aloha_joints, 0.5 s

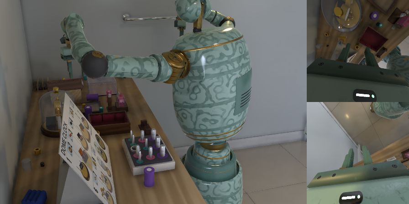R joints 119 75 -77 114 -134 148 136, 422 -374 1030, -1 1 -100, -46 89 1, 26. L joints 132 70 -97 102 155 -136 61, 473 396 1022, -1 0 -100, -40 -92 0, 44. Torso joints 208. Base. Camera -543 1273 1493, 52 -74 -42, -81 -58 1
[2.298, 1.214, -1.697, 1.781, 2.698, -2.372, 1.069, 0.40, 2.083, 1.304, -1.351, 1.996, -2.332, 2.581, 2.370, 0.24, 0.208, 0.000, 0.000, 0.000]

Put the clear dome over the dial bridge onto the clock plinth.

done
